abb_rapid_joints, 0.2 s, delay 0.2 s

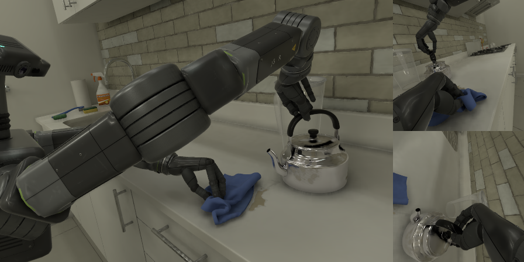R joints -33 130 51 61 134 -63 -67, 639 -415 175, 38 -22 -90, 51 86 0, 16, tips 16 30 124, 22 60 125, 5 61 125, -12 57 121, -27 57 109. L joints 96 -9 -88 94 -155 46 -87, 413 -336 23, 4 -64 -77, -71 53 -47, 0, tips 14 -38 124, 22 -49 125, 3 -49 125, -12 -47 122, -27 -49 109. Torso joints 165. Camera 65 -751 353, 58 76 -29, 77 -63 -12
T_ROB_R: MoveAbsJ [-33.1,129.7,51.3,60.7,134.0,-62.9,-67.1], vmax, fine, tool0;
T_ROB_R: g_MoveTo 15.5;
T_ROB_R: Set_thumb [15.8,30.4,124.4];
T_ROB_R: Set_index [21.6,60.4,125.3];
T_ROB_R: Set_middle [4.6,61.5,125.1];
T_ROB_R: Set_ring [-12.5,56.8,121.4];
T_ROB_R: Set_little [-27.5,57.1,109.1];
T_ROB_L: MoveAbsJ [96.0,-8.7,-88.5,93.6,-154.7,45.8,-86.8], vmax, fine, tool0;
T_ROB_L: g_MoveTo 0.0;
T_ROB_L: Set_thumb [14.3,-38.3,124.1];
T_ROB_L: Set_index [22.0,-49.4,125.4];
T_ROB_L: Set_middle [2.9,-49.4,125.5];
T_ROB_L: Set_ring [-12.3,-46.6,121.6];
T_ROB_L: Set_little [-27.2,-48.9,109.1];
Set_torso [164.7];

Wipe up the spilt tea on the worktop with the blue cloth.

T_ROB_R: MoveAbsJ [-33.1,129.9,51.4,60.4,134.1,-63.1,-67.0], vmax, fine, tool0;
T_ROB_R: g_MoveTo 0.5;
T_ROB_R: Set_thumb [15.7,50.5,117.5];
T_ROB_R: Set_index [20.3,50.7,122.2];
T_ROB_R: Set_middle [4.7,54.9,122.4];
T_ROB_R: Set_ring [-12.6,53.9,120.6];
T_ROB_R: Set_little [-27.4,57.1,109.1];
T_ROB_L: MoveAbsJ [98.5,-9.9,-90.4,79.7,-146.7,33.8,-93.6], vmax, fine, tool0;
T_ROB_L: Set_thumb [22.9,-84.3,93.7];
T_ROB_L: Set_index [16.9,-20.8,109.3];
T_ROB_L: Set_middle [5.8,-34.5,116.6];
T_ROB_L: Set_ring [-12.4,-47.8,121.9];
T_ROB_L: Set_little [-27.6,-49.2,109.1];
